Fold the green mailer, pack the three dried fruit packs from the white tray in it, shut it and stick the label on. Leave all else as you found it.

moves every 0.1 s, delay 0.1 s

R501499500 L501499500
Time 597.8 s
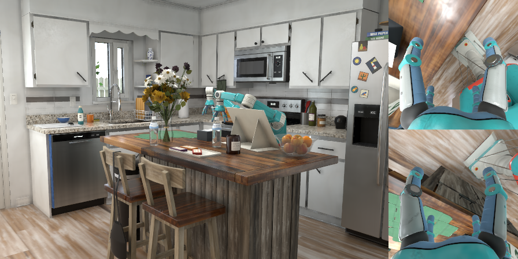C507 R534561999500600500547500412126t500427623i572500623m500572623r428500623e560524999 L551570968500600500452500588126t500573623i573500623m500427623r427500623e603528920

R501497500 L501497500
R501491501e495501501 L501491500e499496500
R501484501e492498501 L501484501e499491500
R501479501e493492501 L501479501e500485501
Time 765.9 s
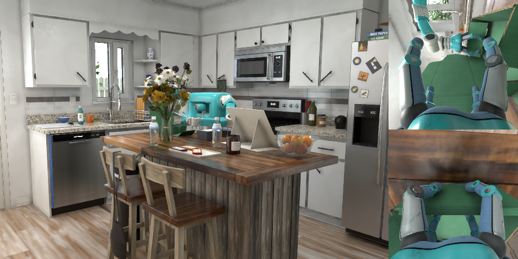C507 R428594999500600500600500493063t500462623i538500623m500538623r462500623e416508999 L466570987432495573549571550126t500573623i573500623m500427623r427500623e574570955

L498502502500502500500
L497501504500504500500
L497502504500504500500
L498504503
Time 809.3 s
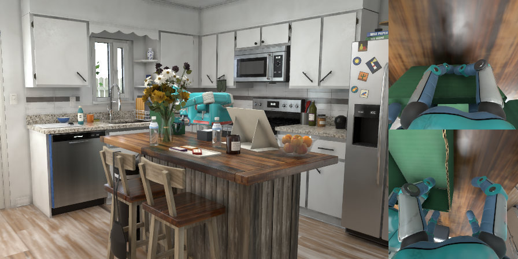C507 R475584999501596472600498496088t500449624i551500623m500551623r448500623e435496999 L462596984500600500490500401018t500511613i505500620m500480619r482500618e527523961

hold
Rr504500501
hold
Rr505500502
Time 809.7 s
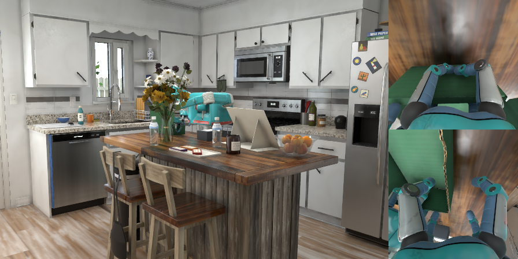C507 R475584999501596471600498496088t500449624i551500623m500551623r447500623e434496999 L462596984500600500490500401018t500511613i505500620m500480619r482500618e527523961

hold
Rr506500502
hold
Rr506500501
Rr506500501
Rr507500501
hold
Rr507500501
hold
R501503501
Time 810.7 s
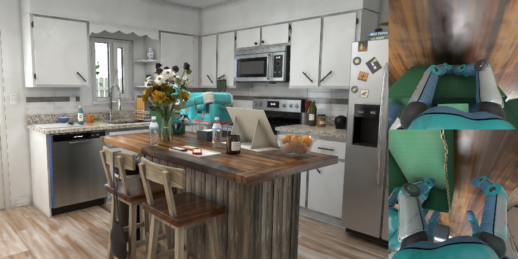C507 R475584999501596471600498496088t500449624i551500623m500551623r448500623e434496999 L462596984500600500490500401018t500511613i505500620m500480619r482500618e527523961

R502500500r508500502
R502497501
R501495502r507500501
R500496503
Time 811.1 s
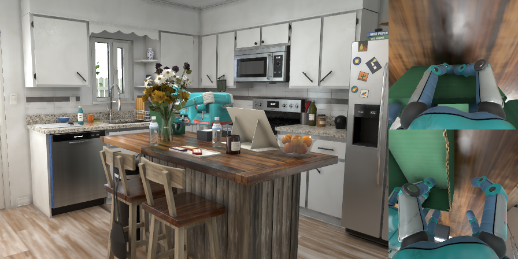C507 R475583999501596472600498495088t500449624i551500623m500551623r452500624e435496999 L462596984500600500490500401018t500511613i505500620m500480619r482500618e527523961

R499498503r503500500 Lt500500501
R499500502r500500499
R500503501r499500500
R501504500r496500499
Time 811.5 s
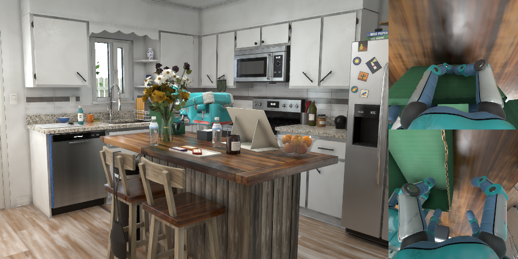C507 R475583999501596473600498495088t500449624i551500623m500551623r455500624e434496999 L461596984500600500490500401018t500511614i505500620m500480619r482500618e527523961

R501505501r495500500 Lt500500499
R500506502r495500500 Li466500462
Rr495500500
hold
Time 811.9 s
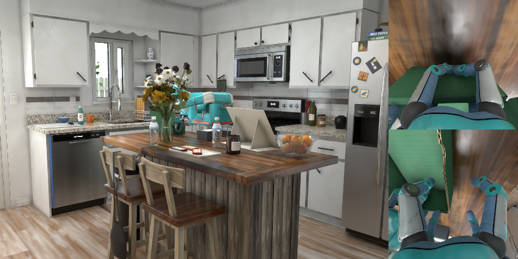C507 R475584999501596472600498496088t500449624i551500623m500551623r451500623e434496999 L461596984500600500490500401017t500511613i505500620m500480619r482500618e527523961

R500504500r496500501
Rr496500501 Lt500500501
hold
R499504501502500500500r496500501
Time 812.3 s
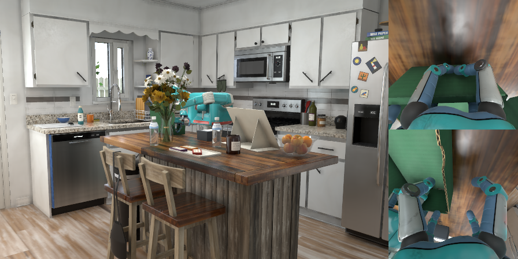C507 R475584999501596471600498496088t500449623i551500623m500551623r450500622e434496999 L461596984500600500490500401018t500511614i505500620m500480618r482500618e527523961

R499506501
R499509502 Lt500500499
R498511502r497500502
R497513502
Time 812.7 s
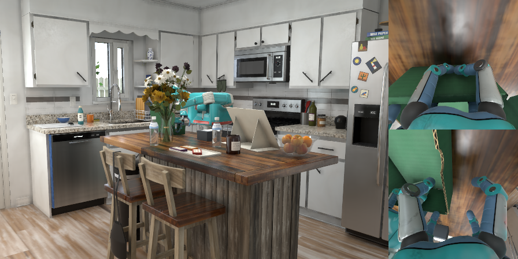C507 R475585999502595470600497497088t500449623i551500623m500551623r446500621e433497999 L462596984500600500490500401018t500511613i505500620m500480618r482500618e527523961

R496514503
R495515503r501500503
Rr504500504
Rr507500504
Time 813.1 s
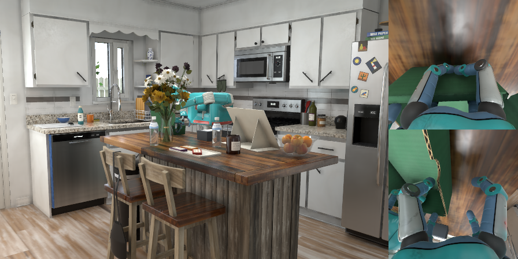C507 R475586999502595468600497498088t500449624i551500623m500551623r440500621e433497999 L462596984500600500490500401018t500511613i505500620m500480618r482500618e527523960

R496512500r511500504
Rr514500504 Lm500524485
R497509500r517500504
R498505500r520500504
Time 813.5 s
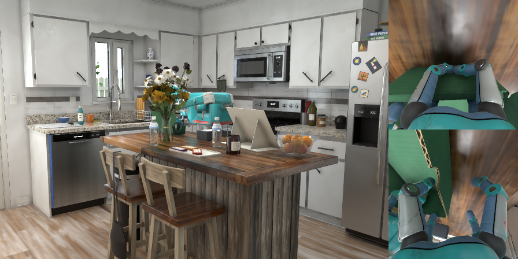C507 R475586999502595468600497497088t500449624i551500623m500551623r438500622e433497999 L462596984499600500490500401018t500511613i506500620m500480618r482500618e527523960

R499501499r521500503
R500498499r521500502
R502496500r520500501
R504493500
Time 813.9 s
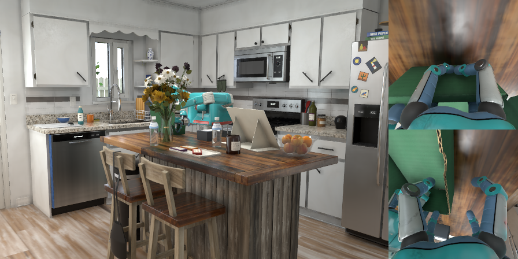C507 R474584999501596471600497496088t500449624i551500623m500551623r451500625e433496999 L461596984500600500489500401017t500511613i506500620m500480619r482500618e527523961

R504493500r512500500
Rr494500499 Lt500500501
Rr489500499
Rr488500499
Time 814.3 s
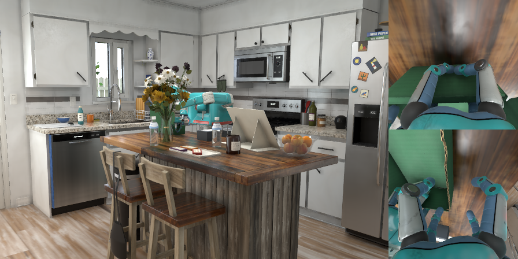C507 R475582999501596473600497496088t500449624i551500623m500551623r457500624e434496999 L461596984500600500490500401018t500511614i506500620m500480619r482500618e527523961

R501498500r493500499
Lt500499499
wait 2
R501498500
R502498499 Lt500501500
